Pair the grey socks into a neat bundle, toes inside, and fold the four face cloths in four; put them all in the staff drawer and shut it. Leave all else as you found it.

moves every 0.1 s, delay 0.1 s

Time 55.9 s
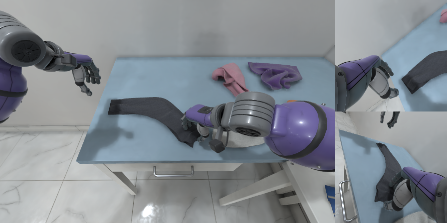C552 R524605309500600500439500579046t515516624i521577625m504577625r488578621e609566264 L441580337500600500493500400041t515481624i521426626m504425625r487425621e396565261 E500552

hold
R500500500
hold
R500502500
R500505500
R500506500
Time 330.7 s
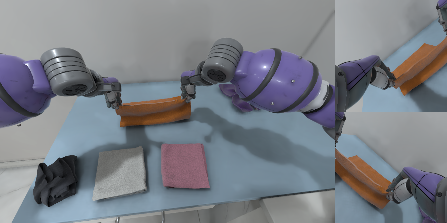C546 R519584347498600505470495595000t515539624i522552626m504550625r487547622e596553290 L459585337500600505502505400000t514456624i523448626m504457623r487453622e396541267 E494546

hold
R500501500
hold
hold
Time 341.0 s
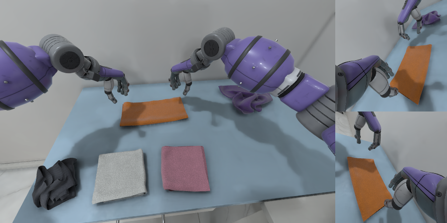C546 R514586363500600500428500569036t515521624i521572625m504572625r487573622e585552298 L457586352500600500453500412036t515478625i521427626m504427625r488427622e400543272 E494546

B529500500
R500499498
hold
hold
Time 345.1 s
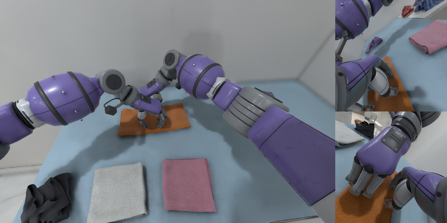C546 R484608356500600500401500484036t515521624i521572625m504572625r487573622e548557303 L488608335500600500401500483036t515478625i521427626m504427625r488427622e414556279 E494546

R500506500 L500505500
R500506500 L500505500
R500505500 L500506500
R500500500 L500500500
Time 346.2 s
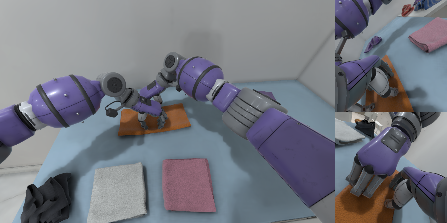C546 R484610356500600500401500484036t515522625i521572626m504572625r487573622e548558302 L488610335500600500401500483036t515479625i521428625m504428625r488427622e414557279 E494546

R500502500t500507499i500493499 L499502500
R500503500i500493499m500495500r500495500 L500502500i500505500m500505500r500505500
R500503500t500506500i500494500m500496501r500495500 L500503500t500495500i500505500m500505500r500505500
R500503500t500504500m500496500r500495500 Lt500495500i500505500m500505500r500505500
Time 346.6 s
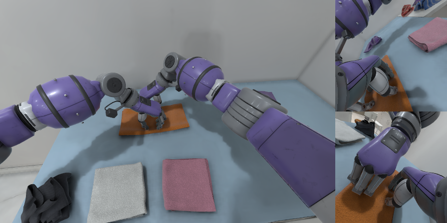C546 R484610356500600500401500484025t515527624i521566625m504567625r487567622e548558302 L488610335500600500401500483027t515474625i521433626m504433625r488433622e414557279 E494546

Rt500504500i500495500m500495500r500495500 Lt500495500i500506500m500505500r500505500
R500504500t500505500i500494500m500495500r500495500 L500503500t500495500i500506500m500505500r500505500
Rt500505500i500494500m500496500r500495500 Lt500494500i500506500m500505500r500505500
Rt500505500i500494500m500496500r500495500 L500504500t500494500i500506500m500505500r500505500
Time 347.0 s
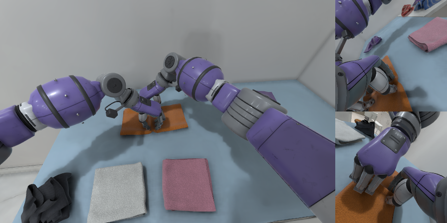C546 R484610356500600501401500484015t515531625i521561626m504562625r487561622e548558302 L488610335500600500401500483016t515470625i521439626m504439625r488439622e414558279 E494546

Rt500506499i500493499m500495500r500495500 Lt500493499i500506499m500505500r500505500
Rt500507499i500493499r500494500 Lt500492499i500507499m500505500r500505500
Rt500504499i500493499m500495500r500494500 Lt501492499i500507499m500506499r500505500
Rt500503499i500498499m500495500r500494500 Lt501497499m500506499r500506500
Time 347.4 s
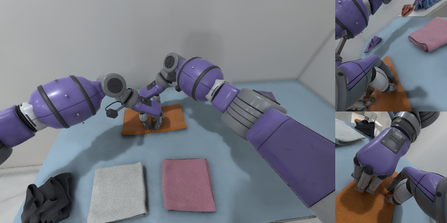C546 R484610356500600501401500484009t515533625i521556626m504557625r487554622e548558303 L488610335500600500401500483008t514466625i521444626m504443626r488445622e414558279 E494546

Rm500495500r500494500 L499504500i500506499m500507499r500506500
Rm500494499 Li500502499r500506499
Rt501505499i500497499m500498499r500499499 Lm501507499
Rt502518495i499491497m500496498 Lt501488497i499506498m501503498
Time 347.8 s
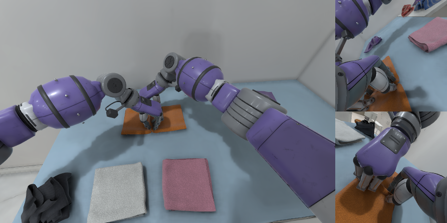C546 R484610356499600501401500483009t515531625i521556626m504554626r487548622e548558302 L488610335500600500401500483006t514468625i521447626m503447626r487451622e414558279 E494546

Rt503529489i499484494m501493496 Lt503476492i499513495m501506496
Rt504535484i498480492m501490495 Lt504465485i498520491m501509494
Rt504534484r500499500 L499503500t505465484i498520491m501510495
Rm500489495
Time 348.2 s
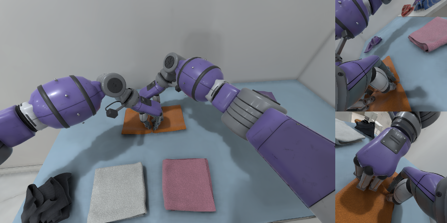C546 R484610356499600501401500484003t516535625i524552625m505554625r487549621e548558302 L488610335500600501401500483002t514464624i522448626m504447626r487451622e414558279 E494546

Rr500498500 L499504500
Rt502534484 Lt505467484i498521490m500511494
Rm501490495 Lt505466484
Rt502535484
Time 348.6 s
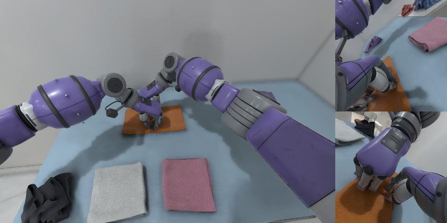C546 R484610356500600501401500484002t517535625i526551625m503553625r487547621e548558302 L488610335500600500401500483001t514464624i521448626m503447626r487451622e415558279 E494546

Lm502511495
hold
Rm501489495
Ri493484492
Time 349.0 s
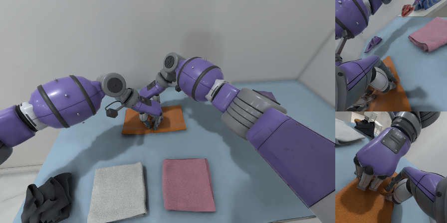C546 R484610356500600501401500484002t517535625i526551625m504553625r487547621e548558302 L488610335500600500401500483001t514464624i521448626m504448626r487451622e415558279 E494546

L499504499
hold
Ri495482492
hold
R501503501 L499502499
R501501501 L499500499
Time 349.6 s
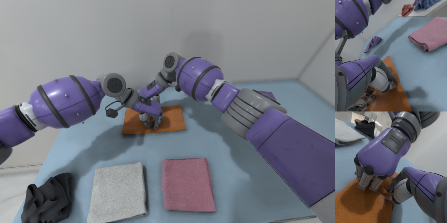C546 R484610356500600500401500484001t516536625i524551626m504553625r487547621e548558302 L488610335500600501401500483001t514464624i521448626m504448626r487451622e414557279 E494546

R501497501t503535483 L499496500
R501492500 L500491500
R501487500i495481491 L500487500
R501484501499500500500 L500484500
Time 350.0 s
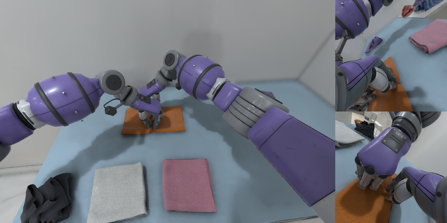C546 R484606356500600500401500484001t516536625i524552626m504553625r487547621e549557303 L488606335500600500401500483001t514464624i521448626m505448626r487451622e414556279 E494546

R500483501 L500483500
R500483501m500489495 L500483500
R501484500 L500484500499501500500
R500486500 L500486499
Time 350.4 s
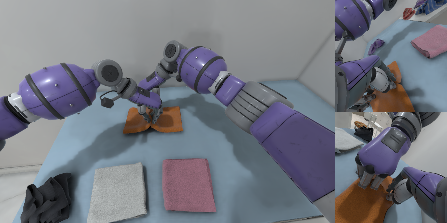C546 R485599356500600499401500484001t515536625i523552626m503552626r487547621e550554304 L488599335500600500401500484001t514464624i521448626m505448626r487451622e413553280 E494546

R500489501 L500489500
R500492500500500499500m502489495 L500492500
R500496500 L500495500
hold
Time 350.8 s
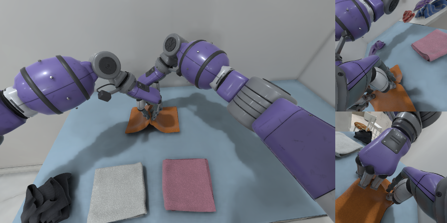C546 R485596356501600499401501484000t515537625i523552626m502551626r487547621e550552304 L488595335500600499401500484001t514464624i521448626m505448626r487451622e413551281 E494546

Rt504535483i496480490
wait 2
R500497500 L500497500
R500491500 L500492499
R500483500 L500484499
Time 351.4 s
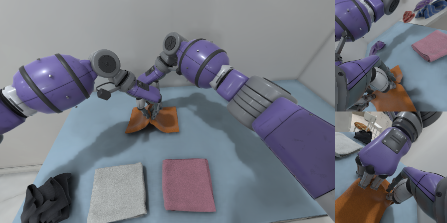C546 R485594356501600499401501484000t515537625i523552626m502551626r487547621e550552304 L488594335500600499401500484001t514464624i521448626m505448626r487451622e413551281 E494546

R500477499 L500477499e498487502
R501472498 L501472498e497483502
R501470497500500501500 L501471497501499500500
R501472496 L501473495
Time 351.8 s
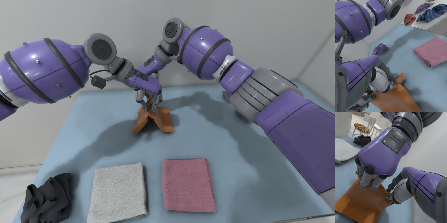C546 R485582355500600500401500484000t515537625i523552626m502551626r487547621e551547305 L488583334500600500401500484001t514464624i521448626m505448626r487451622e412545282 E494546

R501477495 L501476495
R501481493501498500500 L502480493500498500500
R501484490501496500500e507492502 L502484490500496500500
R501486485500495500500 L503487486500495500500
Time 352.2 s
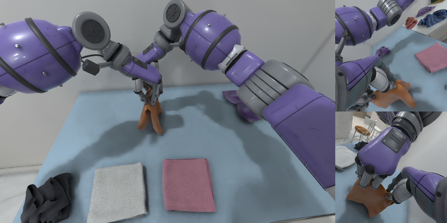C546 R485574352500600501402500481000t515537625i523552626m502551626r487547621e554544306 L489574331500600501402500481001t514464624i521448626m505448626r487451622e411541281 E494546

R502487481499495500500 L504488482500495500500
R502489477499495500500 L505488477499495500500
R503490473500495500500 L506489473499495500500
R503491468500495500500 L507491470500496500500e490491493
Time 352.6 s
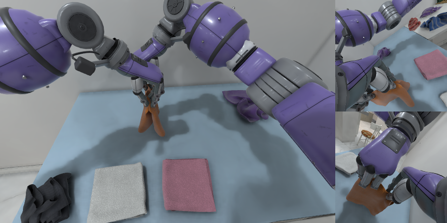C546 R486568342500600501403500474000t516537625i523552626m502551626r487547621e560545305 L491569321500600500404500473001t514464624i521448626m505448626r487451622e407538278 E494546

R504493465499495500500 L508492466500495500500m500511494
R504495465499495500500 L507494465500495500500
R503497467499496500500 L507496468500496500500
R502499472499497500500 L506498474499497500500i498521490
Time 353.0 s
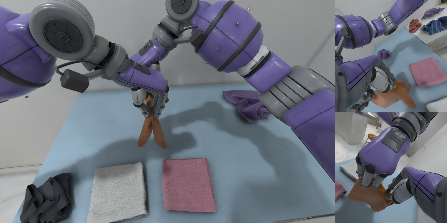C546 R488566328500600501405500468000t516537625i523552626m502551626r487547621e566548304 L494566307500600501406500467001t513464624i521448626m503448626r487451622e403535276 E494546

R502500478499497500500e509502497 L505499480499498500500t506466484
R501500487 L503500488
hold
Li498521490
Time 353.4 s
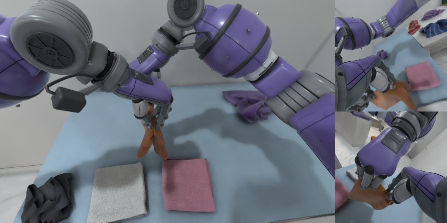C546 R488566321500600500406500465000t516537625i522552626m502551626r487547621e569549303 L496566302500600500406500465000t513464624i521448626m502448626r487451622e403535275 E494546

hold
hold
B500500497
B501499487
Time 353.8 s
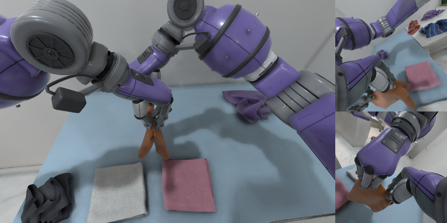C546 R488566321500600500406500465000t516537625i522552626m502551626r487547621e569549303 L496566302500600500406500465000t513464624i521448626m502448626r487451622e403535275 E494546

R500500500 B501497472
B501496457
B502495445
B503495436
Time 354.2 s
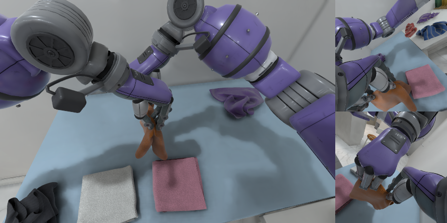C546 R488566321500600500406500465000t515537625i522552626m502551626r487547621e569549303 L496566302500600500406500465000t513464624i521448626m502448626r487452622e403535275 E494546

B503494430
B502494428
B502494432
B502494437
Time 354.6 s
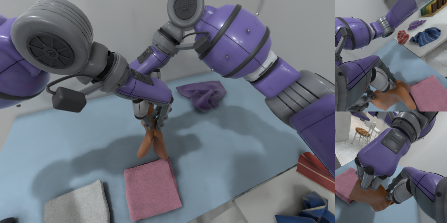C546 R488566321500600500406500465000t515537624i522552626m502551626r487547621e569549303 L496566302500600500406500465000t514463624i521448626m502448626r487452622e403535275 E494546

L499500499 B502495444
B502496457
B501498471
Rt505534484 B500499487
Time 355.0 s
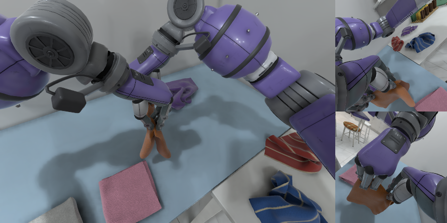C546 R488566321499600500406499465000t514537624i522551626m502551626r487547621e569549303 L496566302500600500406500465000t515463625i521448626m502448626r487452622e403535275 E494546

hold
hold
hold
hold
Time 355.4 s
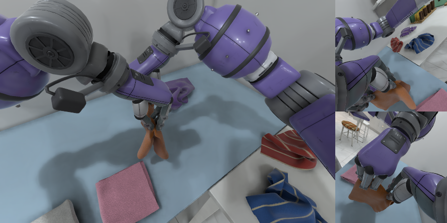C546 R488566321500600500406500465000t514538625i522552626m502551626r487547621e569549303 L496566302500600500406500465000t515463625i521448626m502448626r487452622e403535275 E494546

hold
hold
R500500500
hold
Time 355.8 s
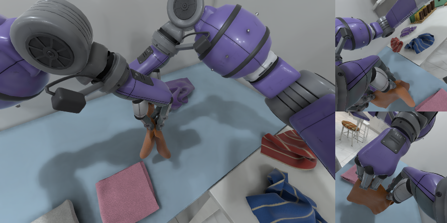C546 R488566321500600500406500465000t514538625i522552626m502551626r487547621e569549303 L496566302500600500406500465000t515463625i521448626m502448626r487452622e403535275 E494546

hold
hold
hold
hold
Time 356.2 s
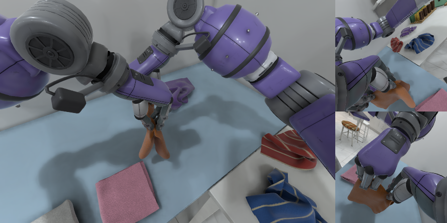C546 R488566321500600500406500465000t514538625i522552626m502551626r487547621e569549303 L496566302500600500406500465000t515463625i521448626m502448626r487452622e403535275 E494546

R500500499
R502500495500499500500 L503500495500499500500
R504500490500498500500 L506500490500498500500
R506500483500496500500 L509500485500496500500
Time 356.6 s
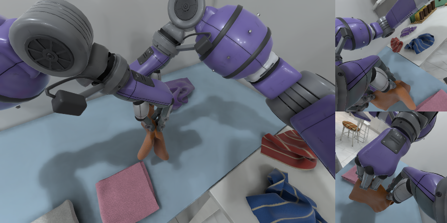C546 R489566319500600500407500464000t514538625i522552626m502551626r487547621e570549303 L497566300500600500407500464000t515463625i521448626m502448626r487452622e403535276 E494546

R507501478500495500500 L512501480500495500500
R508502476500494500500 L513502478500494500500
R508503475500493500500 L513502478500493500500
R507504478499493500500 L512503480500493500500
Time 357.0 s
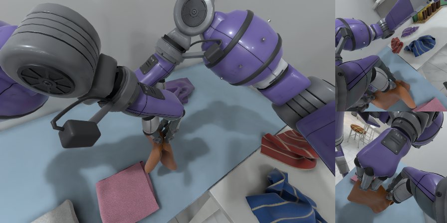C546 R492567309500600500410500456000t515538625i522552626m502551626r487547621e574552301 L502567291500600500410500456000t514463624i521448626m502448626r487452622e407534279 E494546

R505504481499493500500 L510505483500493500500
R503505487500493499500 L506506488499493500500
R501507491500493499500 L503507492499493500500
R499512495500495500500 L501511495
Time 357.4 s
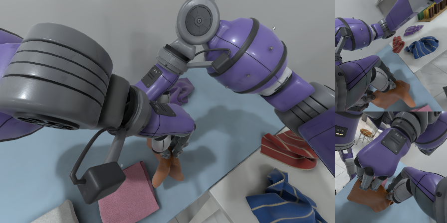C546 R494569303500600500415500447000t515538625i522552626m502551626r487547621e575554300 L505569285500600500416500446000t514463624i521448626m502448626r487452622e411534282 E494546

R499517498 L500517498500498500500
R501519500499499501500 L501519500500499501500e501509500
R504519502499500502500 L503518502499500502500e505507503
R510517507498500503500 L510516507498500503500e513506508
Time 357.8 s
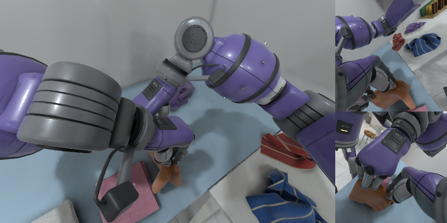C546 R494577302499600499416499445000t515538625i522552626m502551626r487547621e577559298 L506577285499600499417498445000t514463624i521448626m502448626r487452622e412538282 E494546

R516513510498500503500 L516513510498500503500e520505512
R518511512498500504500 L518511512498500504500
R518513512497500504500 L518512511497500504500
R517512511497500504500 L517512511497500504500
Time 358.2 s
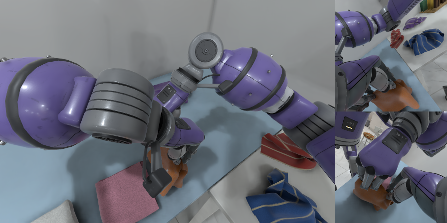C546 R501582307493600495417492445000t515538625i522552626m502551626r487547621e583562294 L513582289493600495417492445000t514463625i521448626m502448625r487452622e421540287 E494546

R516513510497500504500 L516513510497500504500
R514512509498500504500 L514512509498500504500
R512510508498500503500 L512510507498500504500
R509507506498500503500 L509507506
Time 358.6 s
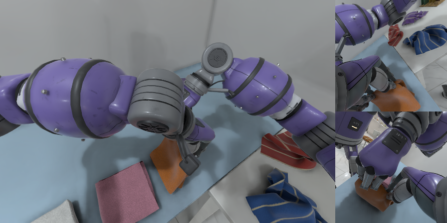C546 R507587311487599492417485446000t515538625i522552626m502551626r487547621e587565290 L519587293487599491417484446000t514464625i521448626m502448625r487452622e429541291 E494546

R506505504 L506505504499500502500
R503503502 L503503502500500501500
hold
hold
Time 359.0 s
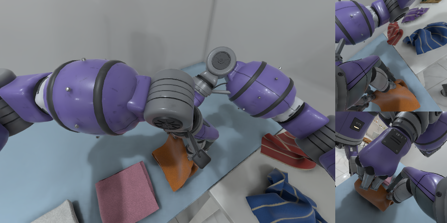C546 R509589312486599491418483446000t515538625i522552626m502551626r487547621e588566289 L520589295485598491418483446000t514464625i521448626m502448625r487452622e432542292 E494546

hold
R502502501499500501500 L502502501499500501500
R504504503499500502500 L504504502499500502500
R507507505498500503500e504501497 L507507504498500503500
R509510506498500504500e505502496 L509509506498499503500
